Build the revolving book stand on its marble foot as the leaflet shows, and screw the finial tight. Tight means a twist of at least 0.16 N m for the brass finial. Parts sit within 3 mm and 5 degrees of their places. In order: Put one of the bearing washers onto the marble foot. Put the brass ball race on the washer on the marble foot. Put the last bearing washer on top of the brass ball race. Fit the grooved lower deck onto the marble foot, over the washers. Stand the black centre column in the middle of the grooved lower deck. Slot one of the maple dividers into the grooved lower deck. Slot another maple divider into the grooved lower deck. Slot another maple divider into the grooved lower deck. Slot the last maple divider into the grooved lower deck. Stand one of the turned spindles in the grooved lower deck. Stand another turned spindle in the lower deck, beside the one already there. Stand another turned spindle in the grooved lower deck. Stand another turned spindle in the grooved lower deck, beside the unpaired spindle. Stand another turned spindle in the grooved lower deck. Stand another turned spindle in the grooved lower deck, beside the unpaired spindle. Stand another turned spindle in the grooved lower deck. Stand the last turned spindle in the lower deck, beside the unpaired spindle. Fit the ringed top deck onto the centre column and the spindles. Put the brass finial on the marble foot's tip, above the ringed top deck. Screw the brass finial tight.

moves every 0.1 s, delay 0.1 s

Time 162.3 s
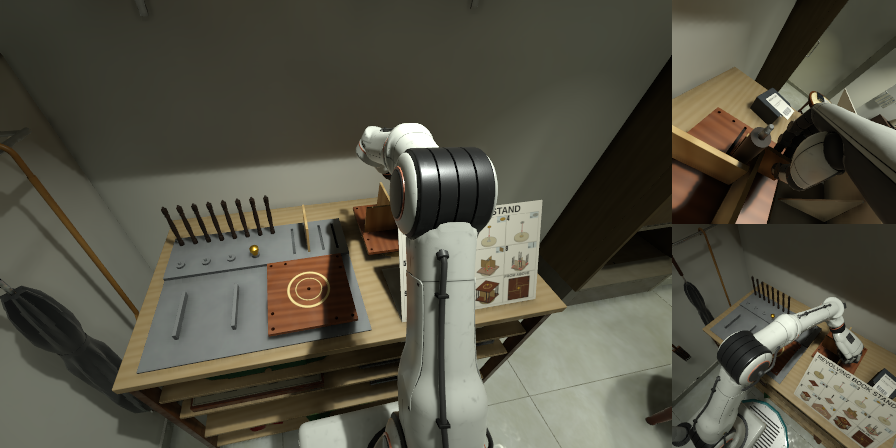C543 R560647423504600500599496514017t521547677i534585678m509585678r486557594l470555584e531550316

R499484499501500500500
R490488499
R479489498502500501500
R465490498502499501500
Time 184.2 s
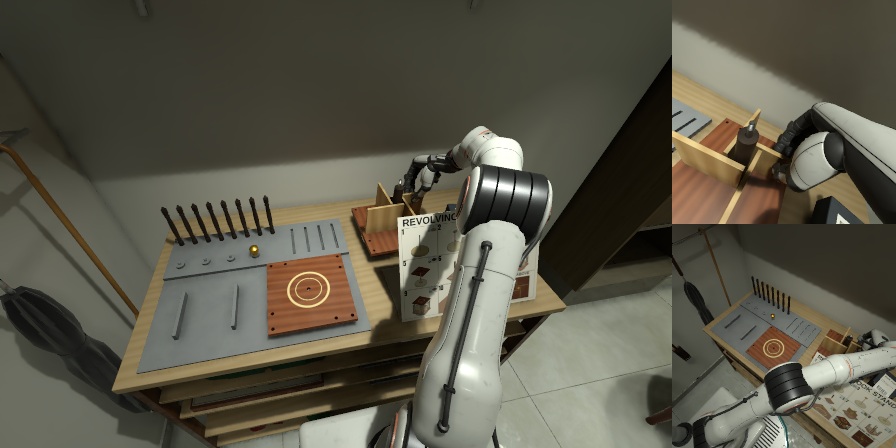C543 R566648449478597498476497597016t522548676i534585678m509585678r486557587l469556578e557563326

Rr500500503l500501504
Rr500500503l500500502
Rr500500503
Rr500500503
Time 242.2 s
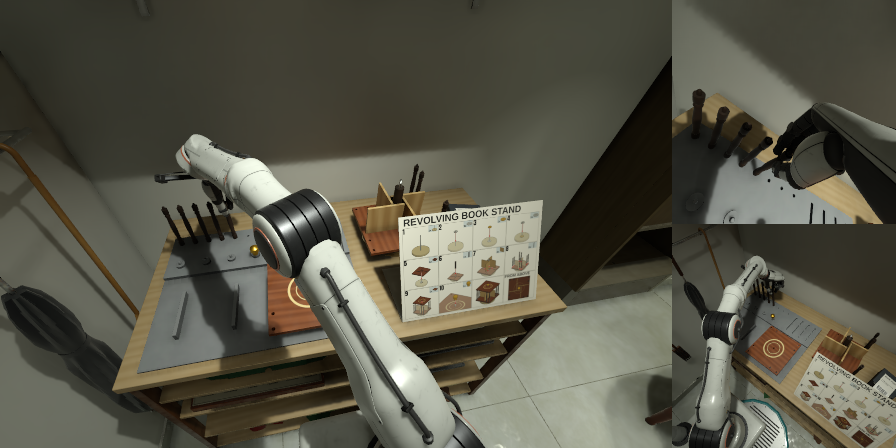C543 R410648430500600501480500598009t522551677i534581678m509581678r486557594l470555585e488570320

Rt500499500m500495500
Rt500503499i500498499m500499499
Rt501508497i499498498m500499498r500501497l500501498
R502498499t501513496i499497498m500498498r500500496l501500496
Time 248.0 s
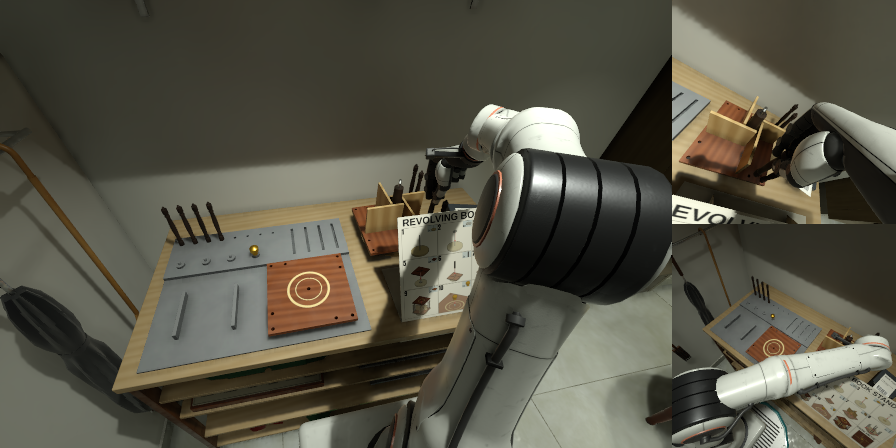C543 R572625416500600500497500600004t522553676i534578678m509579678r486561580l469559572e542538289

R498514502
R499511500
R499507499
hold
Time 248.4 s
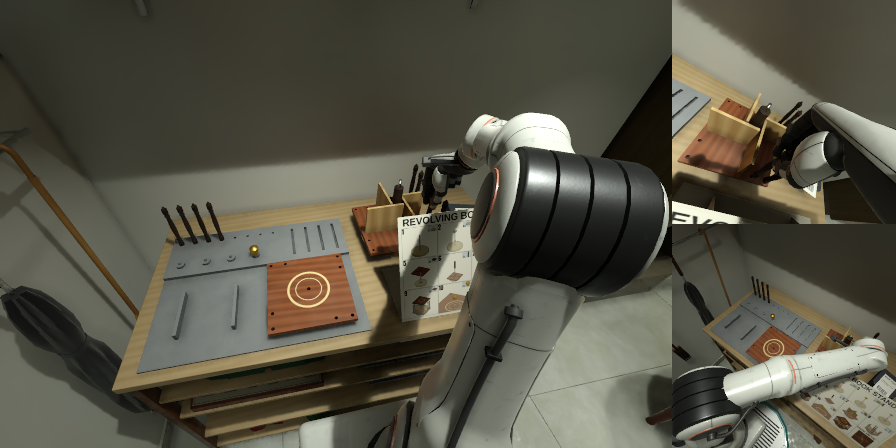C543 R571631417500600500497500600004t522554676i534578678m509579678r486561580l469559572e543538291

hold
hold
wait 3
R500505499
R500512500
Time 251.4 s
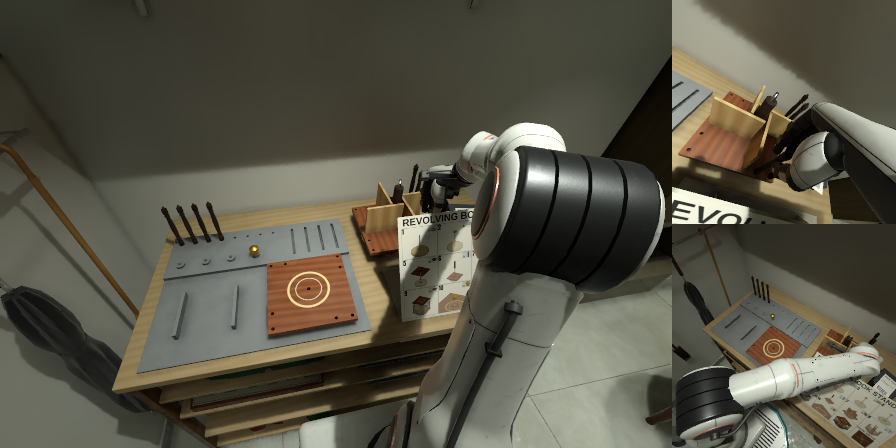C543 R572639416500600500497500600017t522547676i534585678m509585678r486559582l469559574e544539292

Rr500499505l501497507
Rr500500503l500500504
Rt499500500r500500503l500501504
Rr500500503l501500503
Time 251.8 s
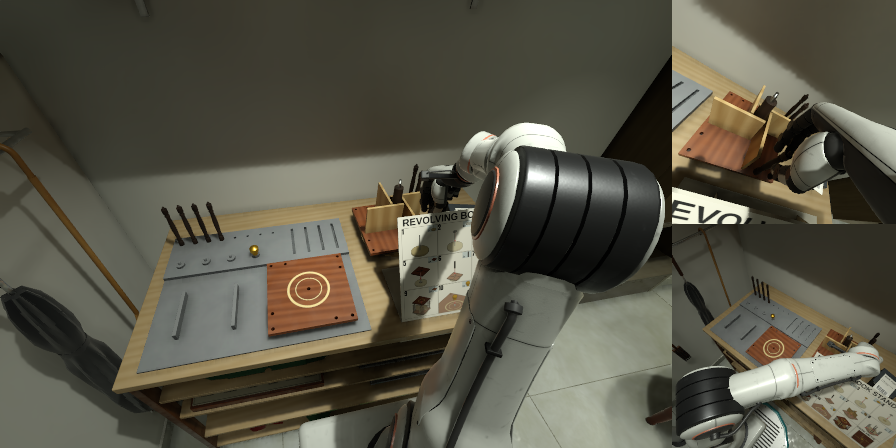C543 R572639416500600500497500600020t522546676i534587678m509587678r486557589l469556581e544539292

Rr500500503
Rr500500503l501499501
hold
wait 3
R500486499t500496500i499504500m500504500
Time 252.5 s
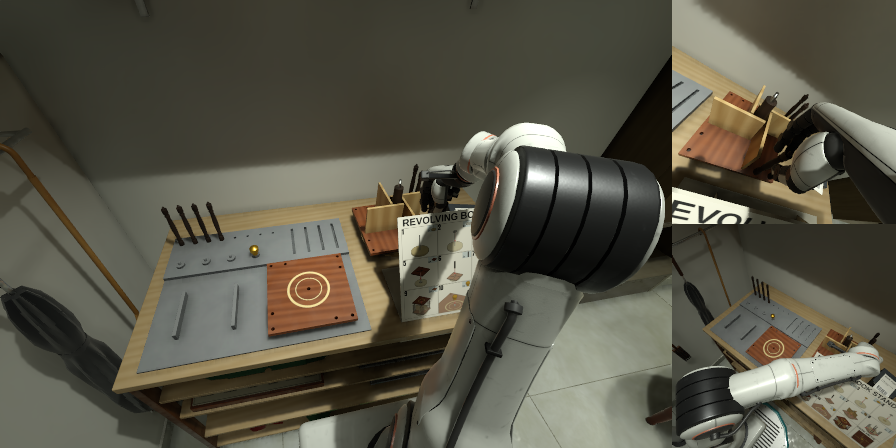C543 R572639416500600500497500600021t521546676i534587678m509587678r486557593l470555585e544539292

R500473499
R500464499i500503500
R500464499
R500468499
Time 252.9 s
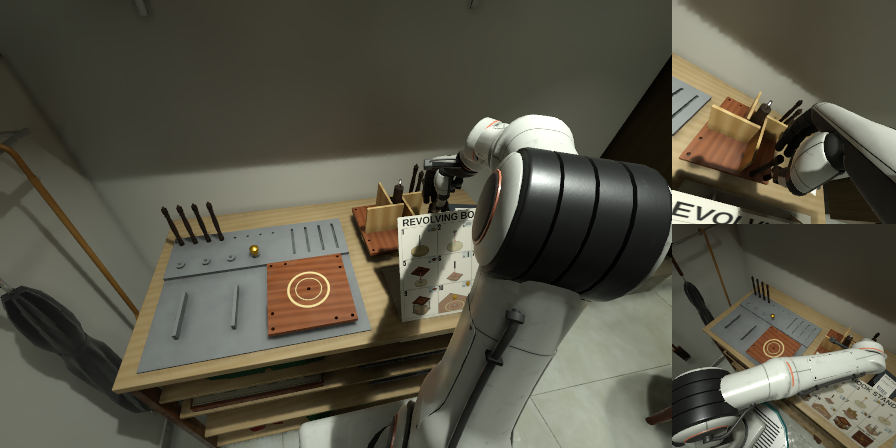C543 R572629416500600500497500600028t521542676i533591678m509591678r486557593l470555585e543538290

R500477499
R500488499
hold
hold
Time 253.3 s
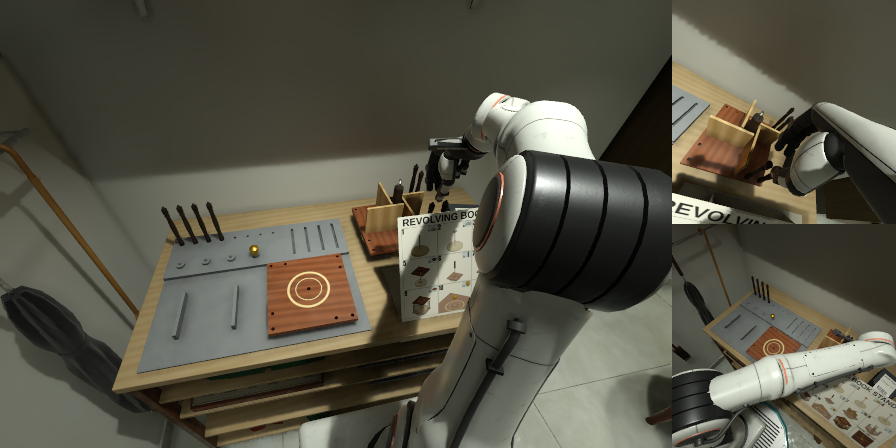C543 R572619415500600500497500600028t521542676i534591678m509591678r486557593l470555585e542537288

hold
B500504500
B500516500
R498499499 B500531500
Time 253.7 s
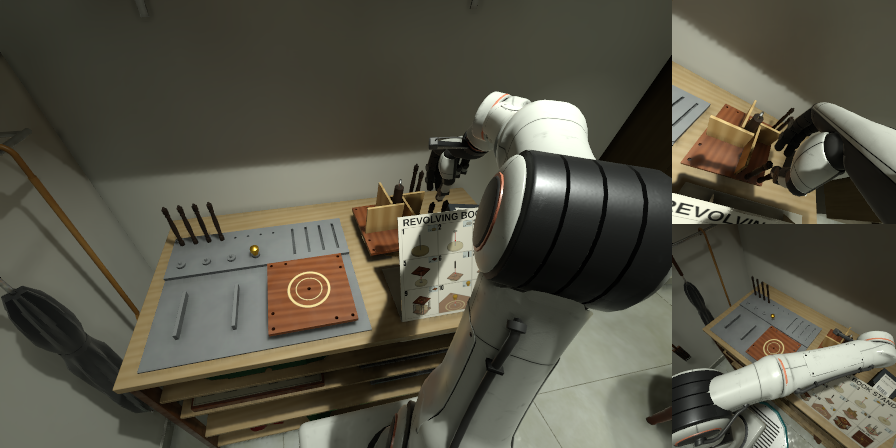C543 R572619415500600500497500600028t521542676i534591678m509591678r486557593l470555585e542537288

B501545500
B501552501
B501552501
B501545500
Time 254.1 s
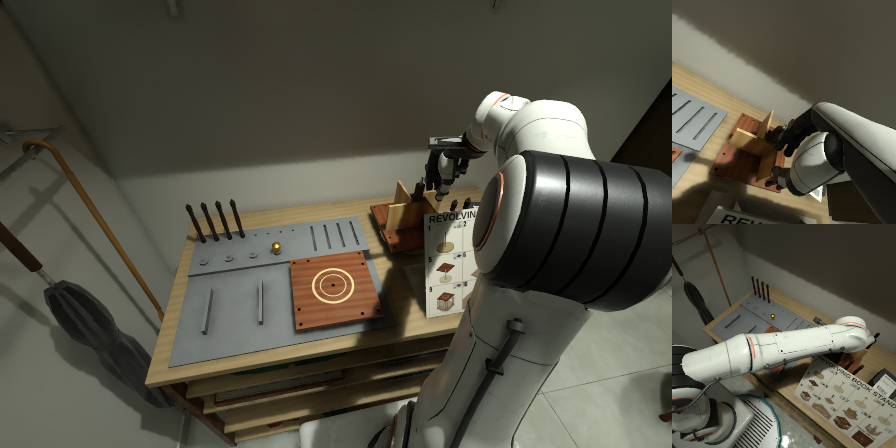C543 R572619415500600500497500600028t521542676i534591678m509591678r486557593l470555585e545537288

B500534500
B500520500
hold
hold
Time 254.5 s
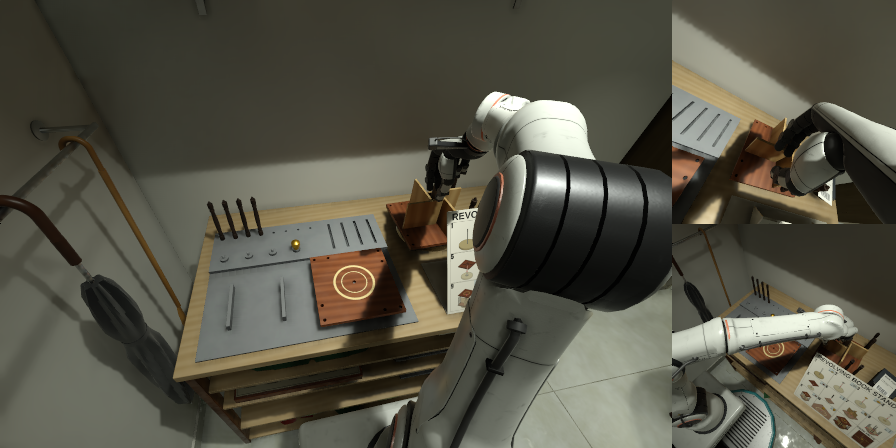C543 R572619416501600500497500600028t521542676i534591678m509591678r486557593l470555585e543537288

hold
hold
hold
hold
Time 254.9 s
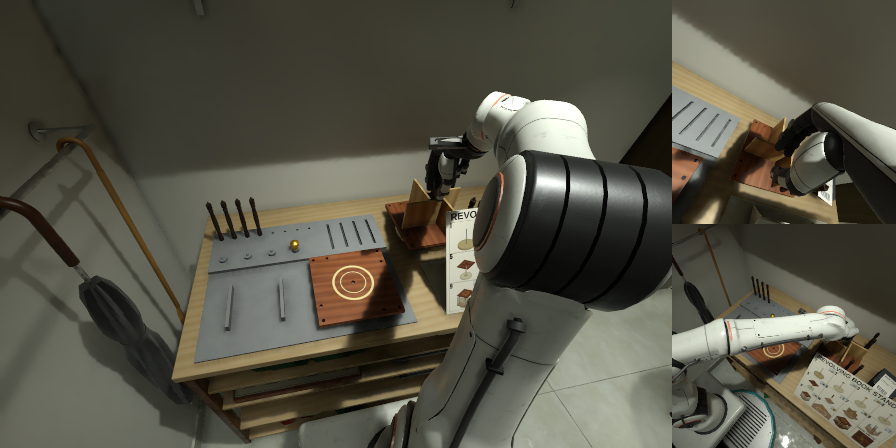C543 R572619415500600500497500600028t521542676i534591678m509591678r486557593l470555585e542537288

hold
R486500501
R471502503
R457503505
R449504506
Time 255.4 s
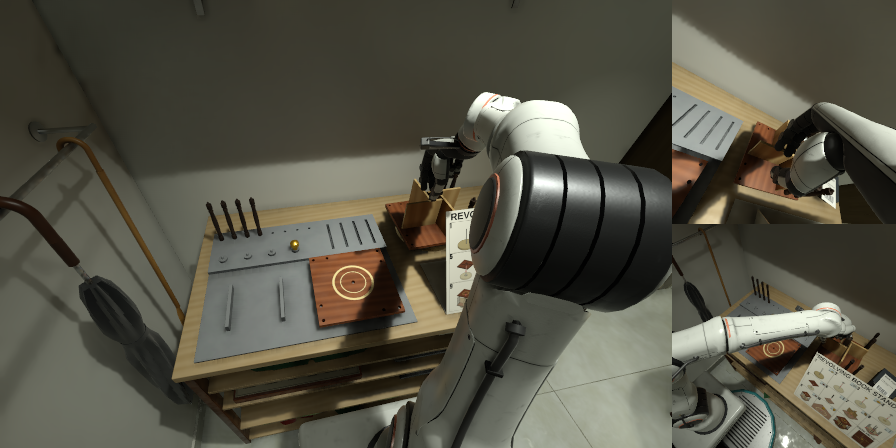C543 R566620416500600500497500600028t521542676i534591678m509591678r486557593l470555585e540537287

R446505506
R445505506
R446505506
R445504507
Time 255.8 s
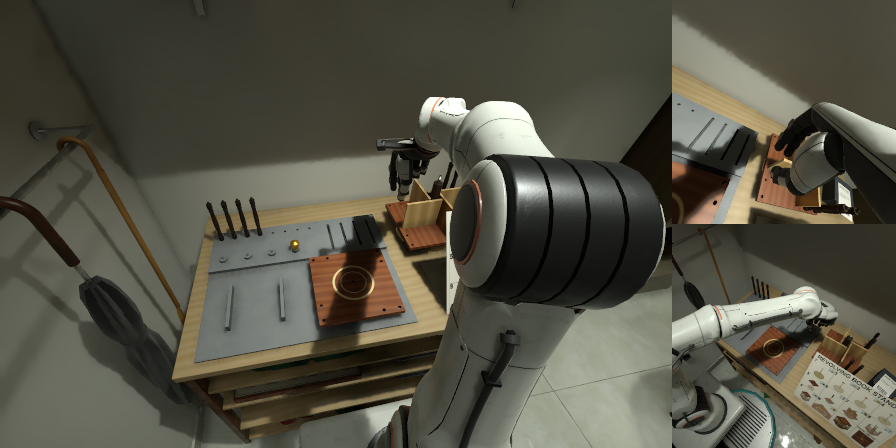C543 R543622419501600500497500600028t521542676i534591678m509591678r486557593l470555585e536536286

R446505506
R446505506
R446505506
R446504506
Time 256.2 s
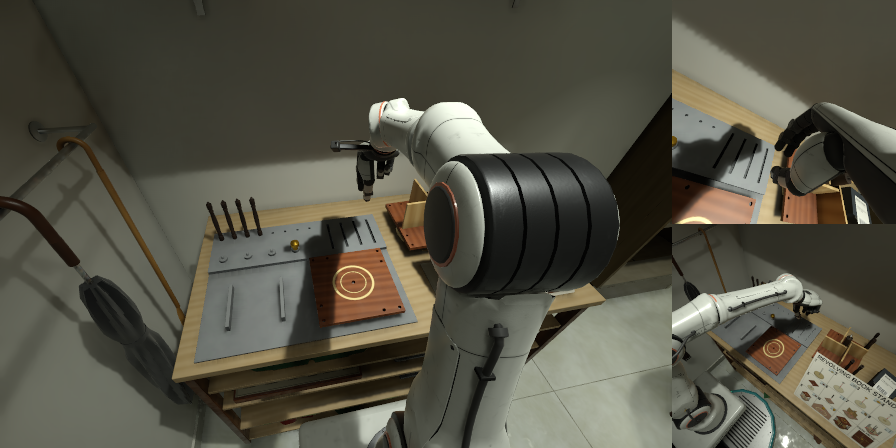C543 R519625422501600500497501600028t521542676i534591678m509591678r486557593l470555585e532537289

R447504506
R447504506
R447505506
R447505506
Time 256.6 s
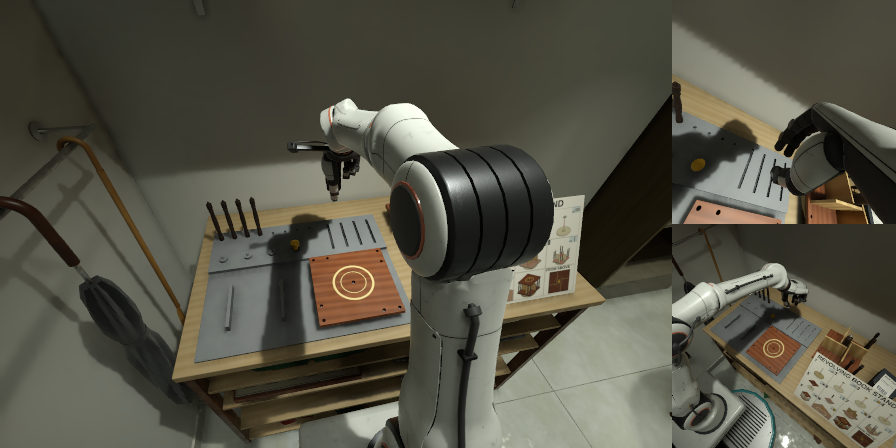C543 R496627425501600499497501600028t521542676i534591678m509591678r486557593l470555585e526539295

R446505506
R446505506501500501500
R447505506
R448504506
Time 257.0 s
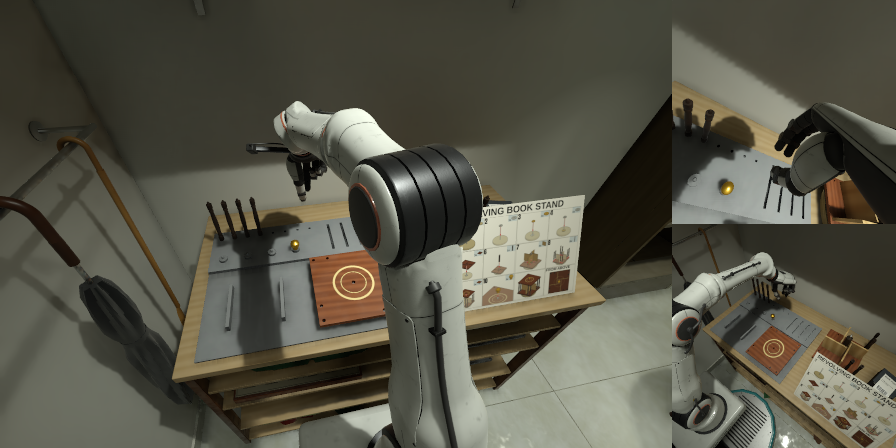C543 R472630428501600499498501600028t521542676i534591678m509591678r486557593l470555585e517544303

R447504506
R447505506
R450505506
R455504506
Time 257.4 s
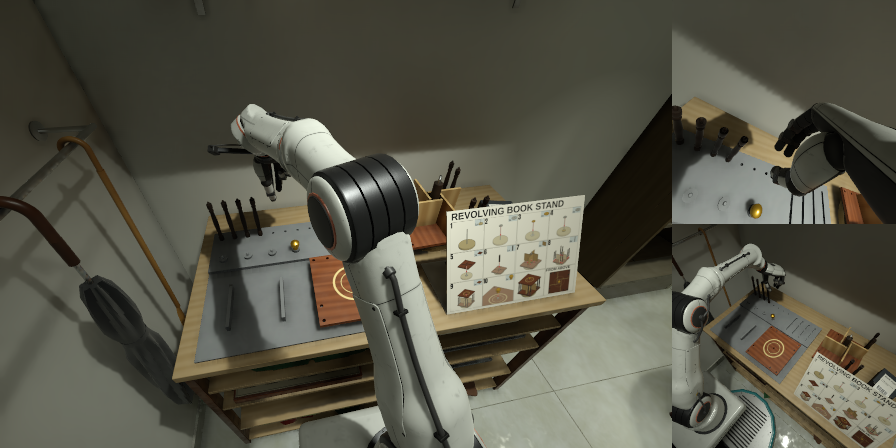C543 R448632431501600499498501600028t521542676i534591678m509591678r486557593l470555585e506552311

R466502504
R477501502
R489500501
R498499500
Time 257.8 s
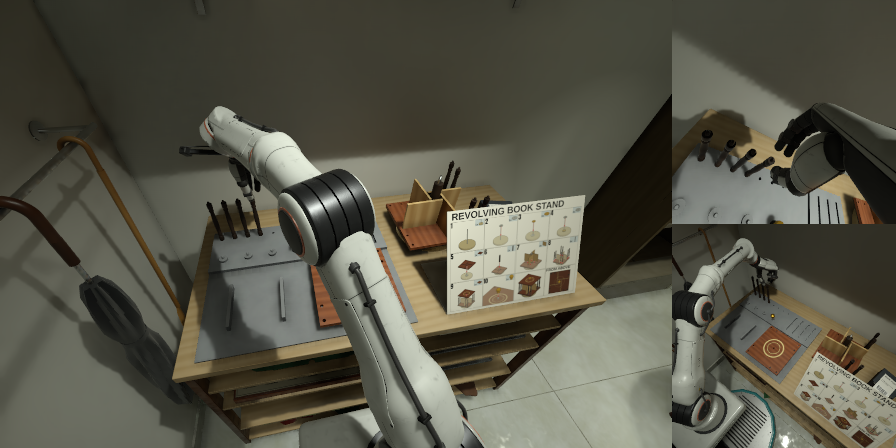C543 R432634433501600500498500600028t521542676i534591678m509591678r486557593l470555585e498560316

hold
hold
R502499499500500501500
hold
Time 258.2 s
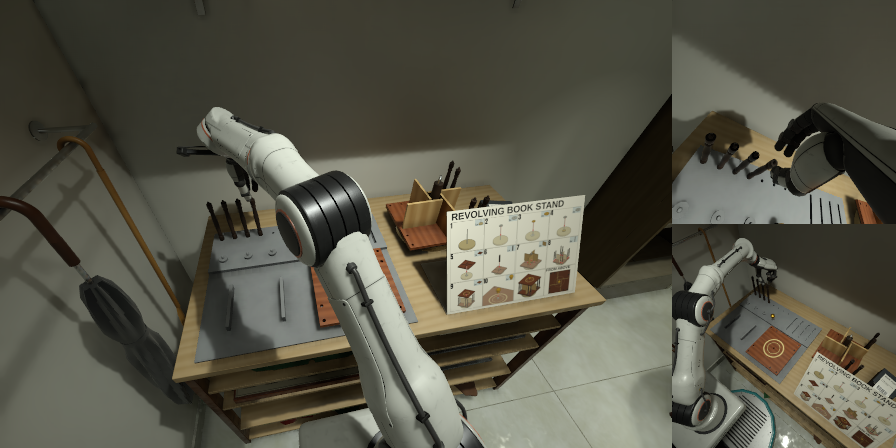C543 R431634433501600500497500600028t521542676i534591678m509591678r486557593l470555585e497560317

hold
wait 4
R502498500
R503498500
hold
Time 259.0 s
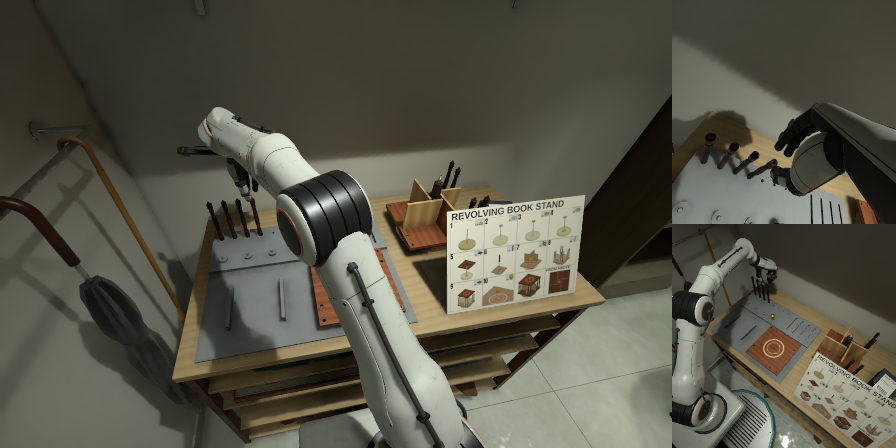C543 R432634434500600500497500600028t521542676i534591678m509591678r486557593l470555585e497560317

hold
hold
R501508498
R502517498
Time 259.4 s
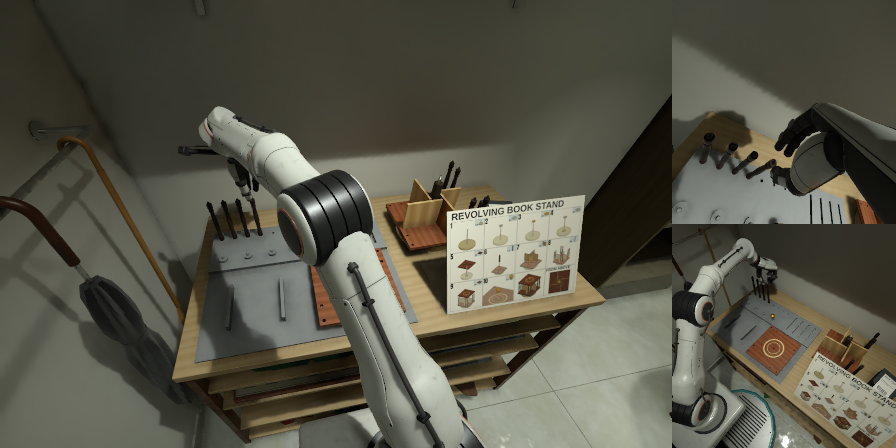C543 R432634434500600500497500600028t521542676i534591678m509591678r486557593l470555585e498560317

R502523499
R502523499t500502500i500497500m500497500
R502521499t500505500i500494500m500495500
R501518499m500495500
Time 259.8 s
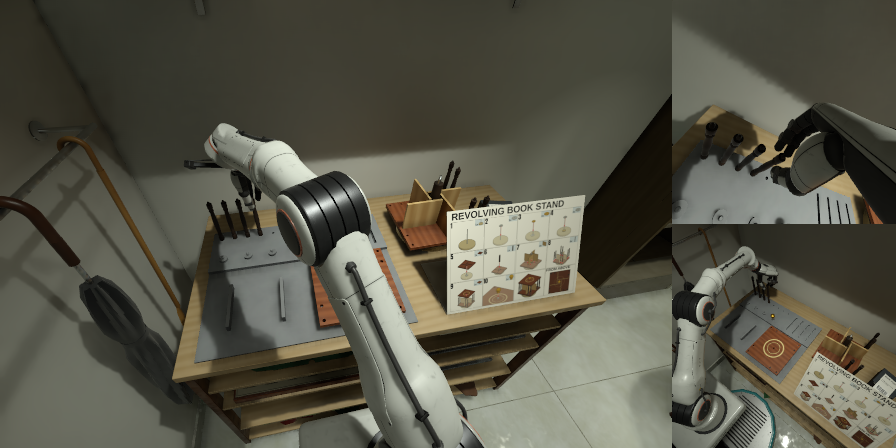C543 R432644433500600500497500600026t521543676i534589678m509590678r486557593l470555585e497561317

R501510499t500504500i500494500m500495500
Rt500503500i500494500m500495500
Rt500503500i500494500m500495500
Rt500503501i500494500m500495500
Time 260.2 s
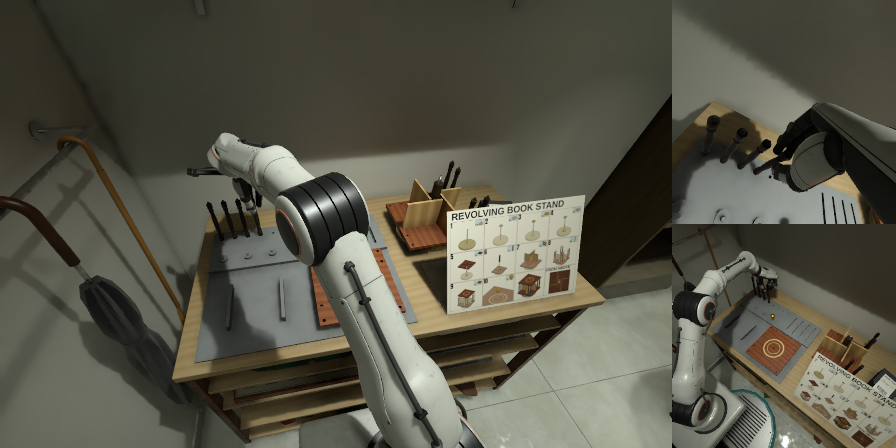C543 R432648433500600500497500600013t521548676i534581678m509583678r486557593l470555585e497562318

Rt500503501i500494500m500495500
Rt500505500i500494500m500495500
Rt500503499i499498499m500499499
Rt501507498i499498499m500498499r500500499l500500499
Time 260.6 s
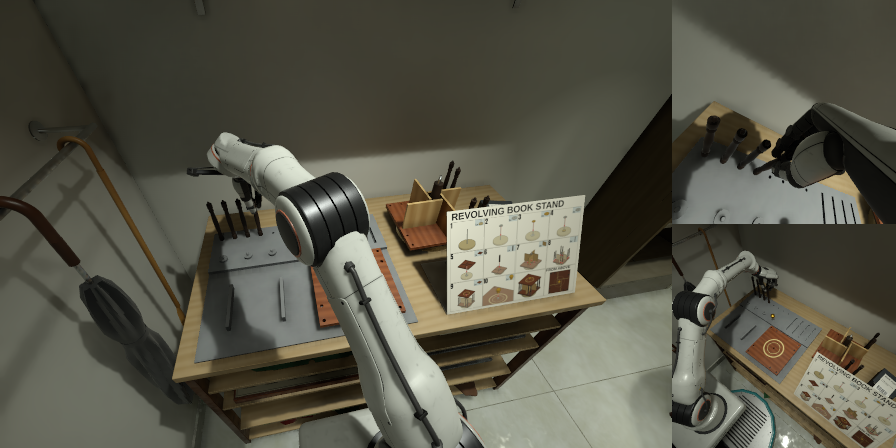C543 R432648433500600500497500600006t521550677i534575679m509578679r486557593l470555585e497562318

Rt501510497i499497498m500497498r500500496l501500496
Rt501511497i499495498m500495498
Rr500500496l501501496
Rt501511497i498494498m499494497r500500496l501501496
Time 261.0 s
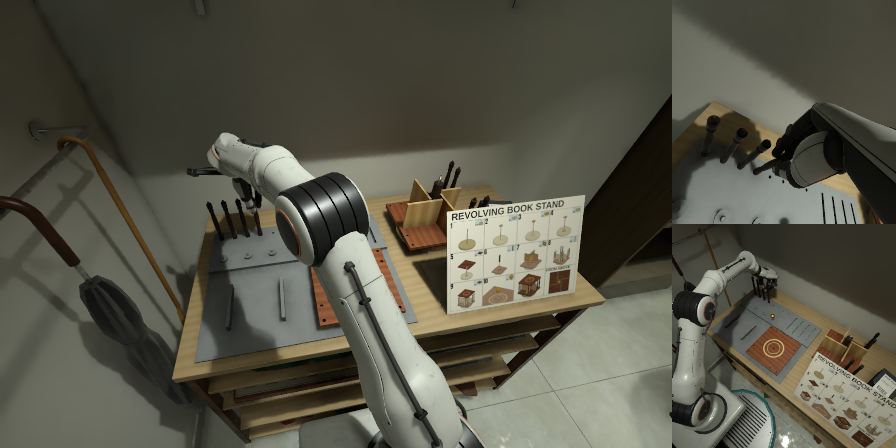C543 R432648433500600500497500600004t521552677i534576678m509579678r486557590l470555581e497562318

Rr500500496
Rr500501496l500501497
Rt501510497r500501496l500501497
R501497499
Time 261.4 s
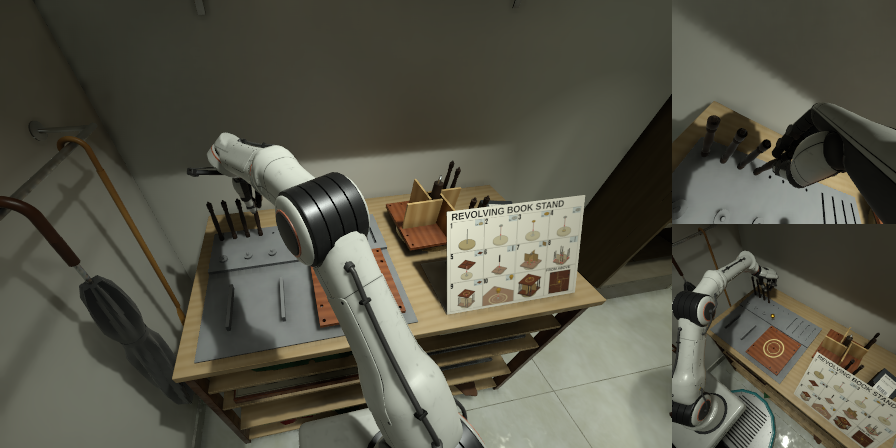C543 R432648433500600500497500600003t521552677i534576678m508578678r486557584l470557576e497562318

R501491500r499501497l500501497
R501485500
R502484499m500495498r499502498l500501498
R504487499
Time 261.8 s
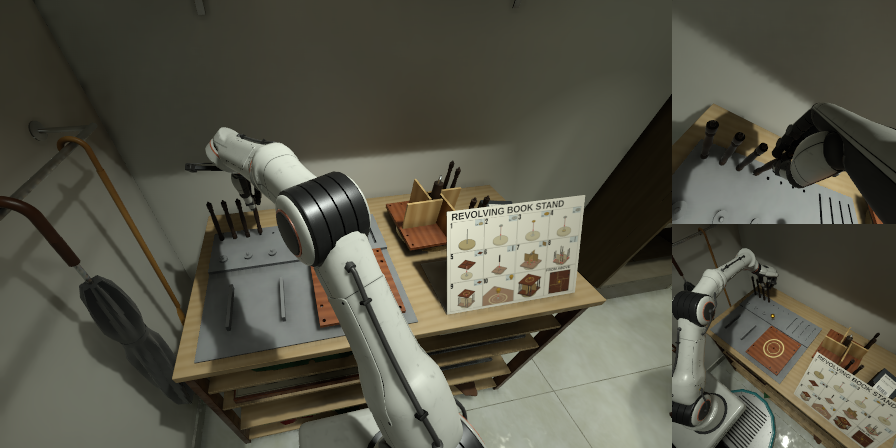C543 R432644434500600500497500600003t521552677i534576678m508578678r486558581l469558573e497561318

R511488502
R521488504r500502499l500501499
R535489506
R547488509
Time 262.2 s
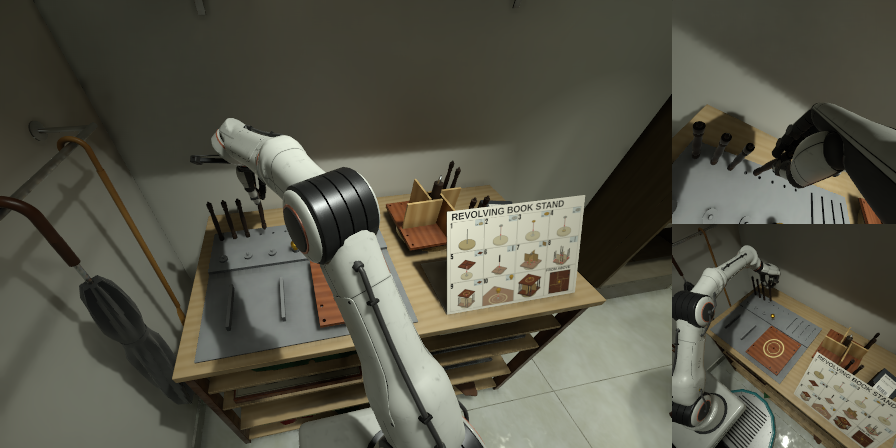C543 R438640435500600500497500600003t521552677i534576678m508578678r486561580l469559572e500559317

R553487511
R553489511
R553490511
R553490511
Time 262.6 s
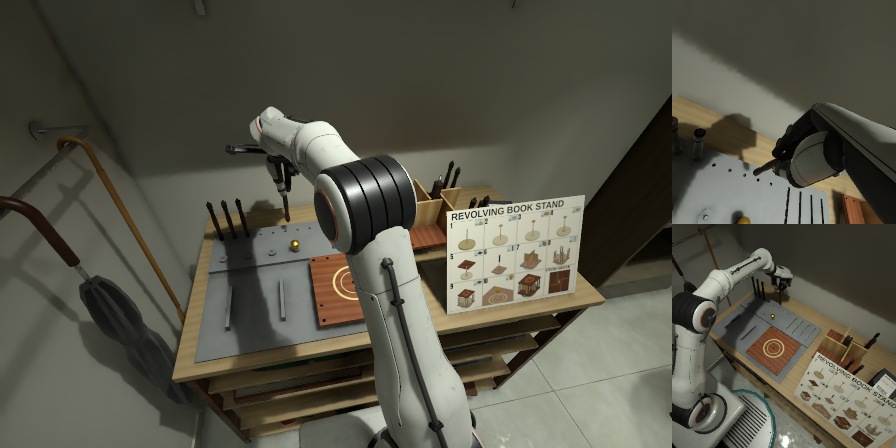C543 R460635440500600500497500600003t521552677i534576678m508578678r486561580l469560572e509553315

R553491511
R553492512
R553492512500501499500
R553493512
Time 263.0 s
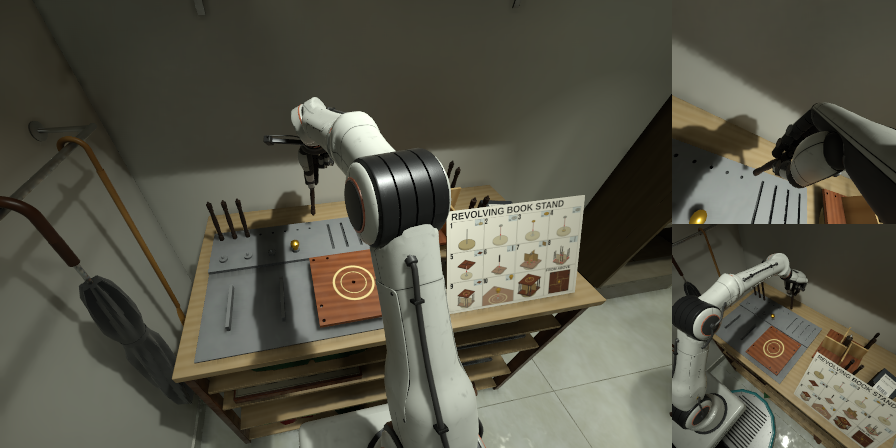C543 R483632445500600500497500600003t521552677i534576678m508578678r486561580l469560572e518551315

R553493512
R553493512
R553494513
R553496513
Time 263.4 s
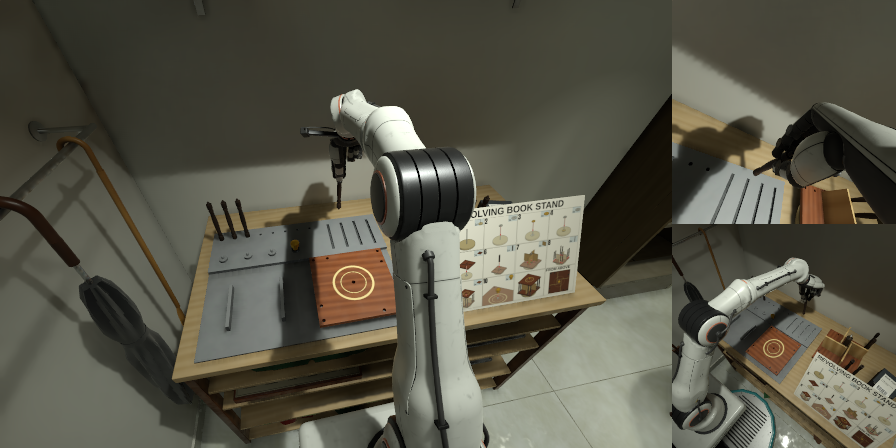C543 R506629451500600500498500600003t521552677i534576678m508578678r486561580l469560572e525551317

R553496513
R552495513
R552495513
R551495513
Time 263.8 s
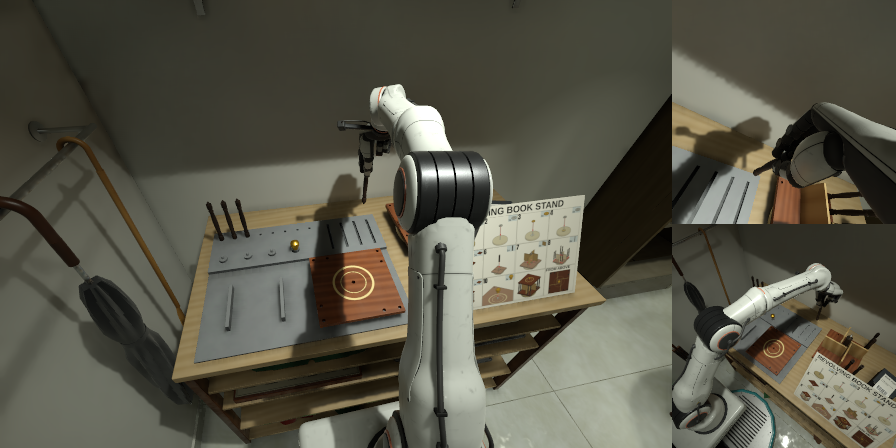C543 R529628458500600500498500600003t521552677i534576678m508578678r486561580l469560572e533554321

R548495512
R543495511
R534495509
R523496505
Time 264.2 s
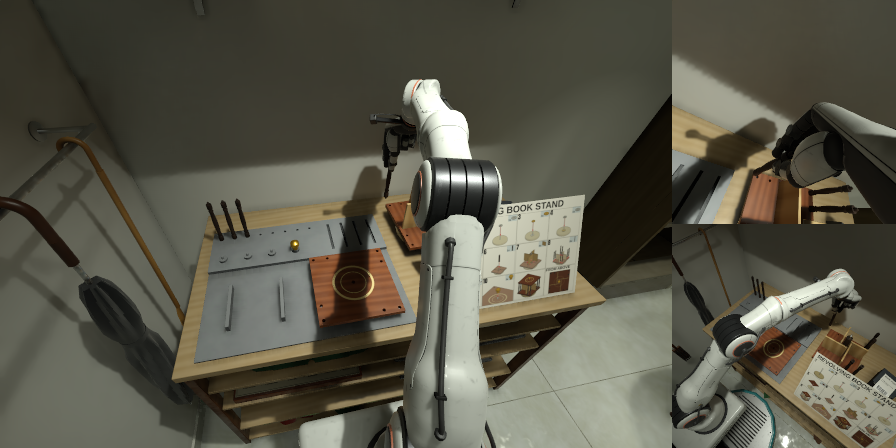C543 R548626463500600500498500600003t521552677i534576678m508578678r486561580l469560572e541560327

R511497502
R504498500
hold
hold
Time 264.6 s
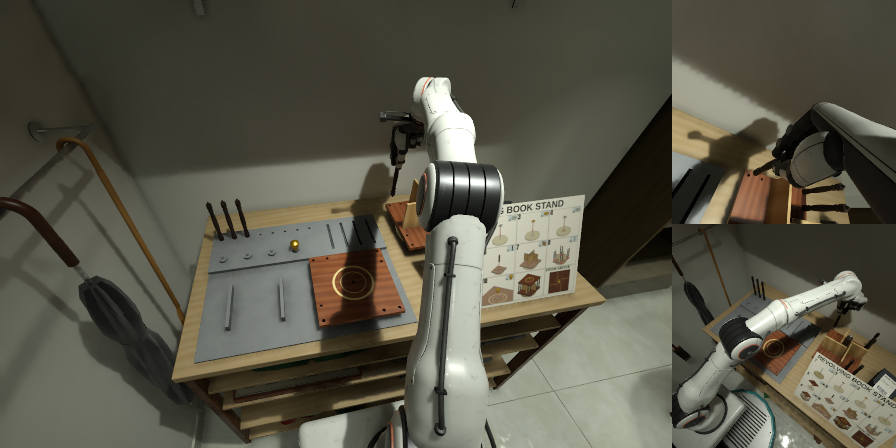C543 R553625464500600500498500600003t521552677i534576678m508578678r486561580l469560572e543562329

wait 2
R499499499
R498499499
R498499498
hold
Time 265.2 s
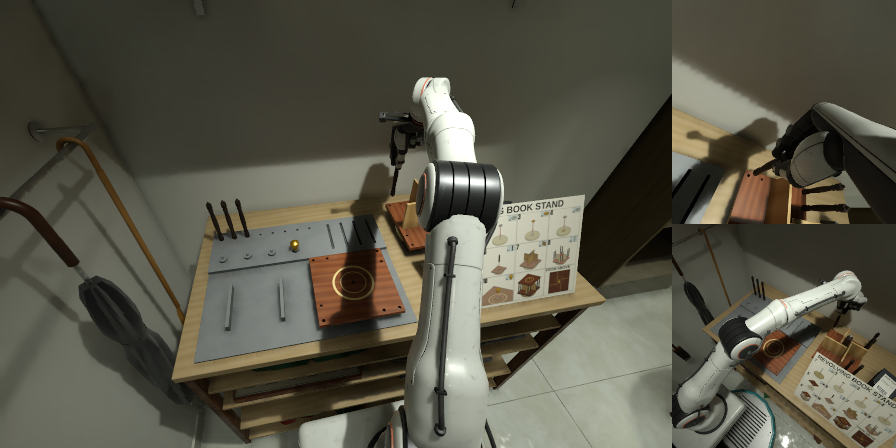C543 R553625465500600500498500600003t521552677i534576678m508578678r486561580l469560572e543562329

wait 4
R500499499
hold
hold
R500505501
R500511502
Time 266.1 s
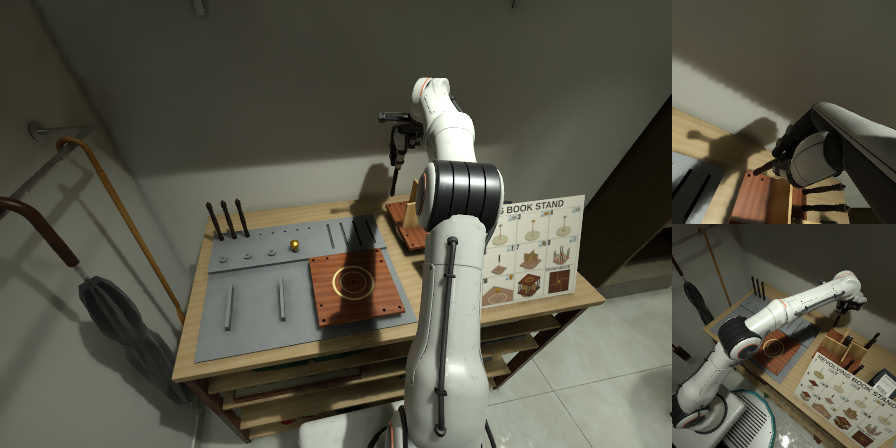C543 R552625464500600500498500600003t521552677i534576678m508578678r486561580l469560572e543562329

R499514501
R499511499
hold
R500500499
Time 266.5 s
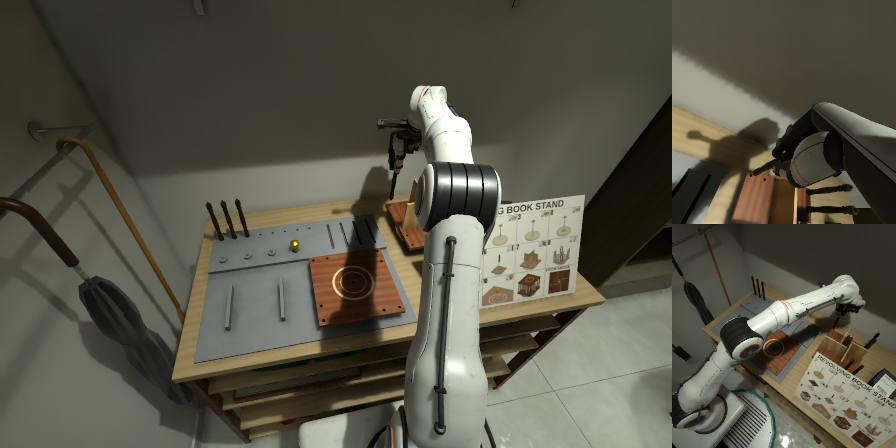C543 R552631465500600500498500600003t521552677i534576678m508578678r486561580l469560572e543563330

hold
Rt500510497
hold
hold
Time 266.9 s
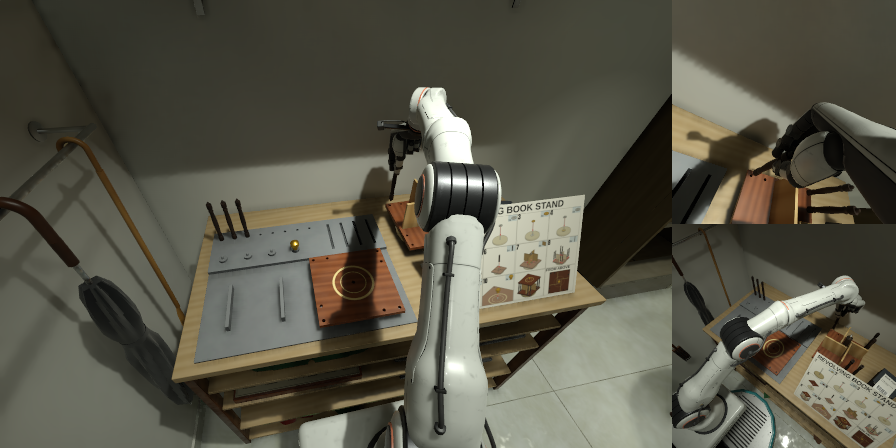C543 R552631465500600500498500600003t521552677i534576678m508578678r486561580l469560572e543563330

hold
hold
hold
R500505498
R500511498
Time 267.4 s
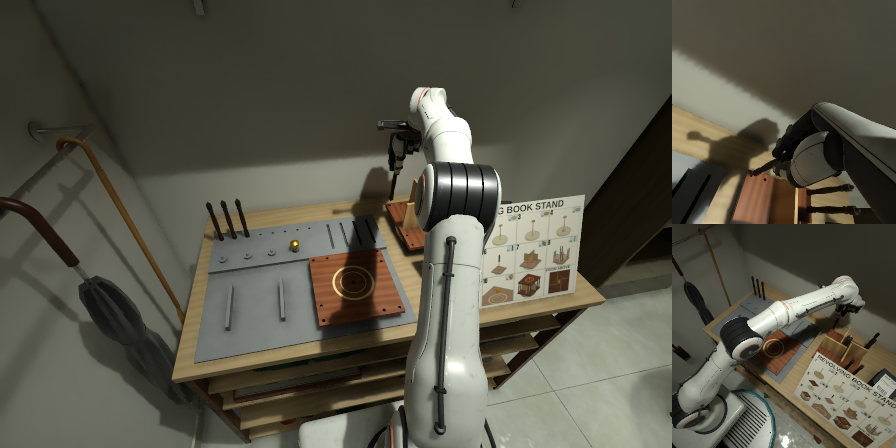C543 R552631465500600500498500600003t520552677i534575678m508578678r486561580l469560572e543563330

R500511498
R500507498
R500505498
R500505499
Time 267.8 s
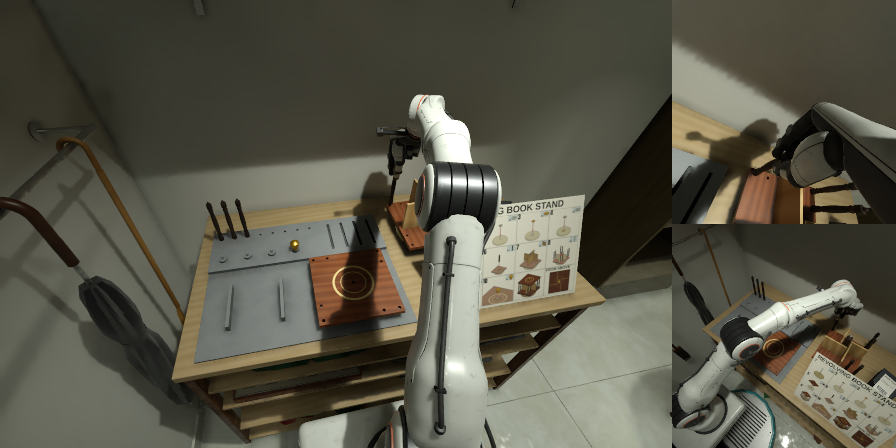C543 R552636465500600500498500600003t520552677i534575678m508578678r486561580l469560572e543563330

R499505499
R499505498
hold
hold
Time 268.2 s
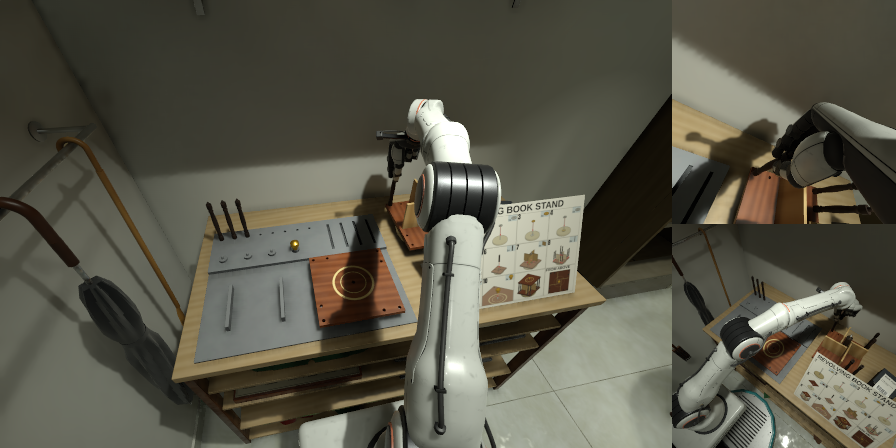C543 R552639465500600500498500600003t520552677i534575678m508578678r486561580l469560572e543563330

R500499499
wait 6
Rt501505499i499497499m500497499
Rt500499500i500499500m500499500
Ri500501500m500501500
Rt500499500i500502500m500502500
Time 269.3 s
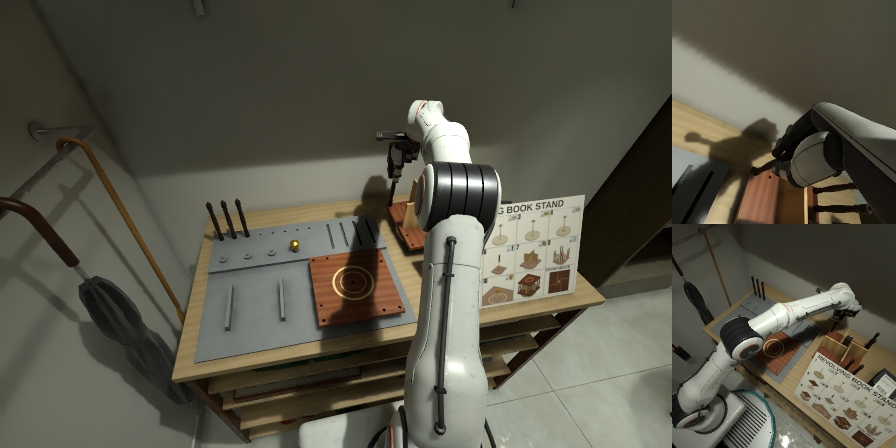C543 R552639465500600500498500600005t520551677i534576679m508579678r486561580l469560572e543563330

Rt500499500i500503500m500503500
Rt500498500i500503500m500503500
Rt500493500i500510500m500507500r500497504l501498505
Rt501495500r500496505l500498504
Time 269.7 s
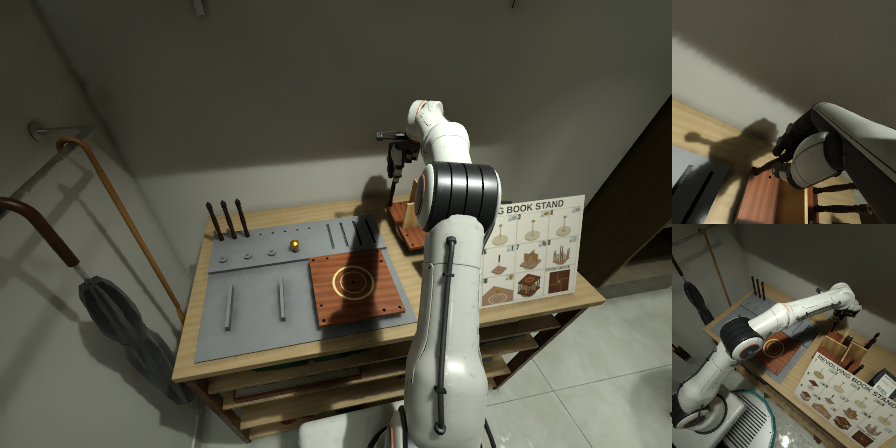C543 R552639465500600500498500600011t520549677i534580678m508582678r486561580l469560572e543563330

Rt501498500i500506500r500498508l501497508
Rr500499505l500499505
Rl500500504
Rr500500503l501500502
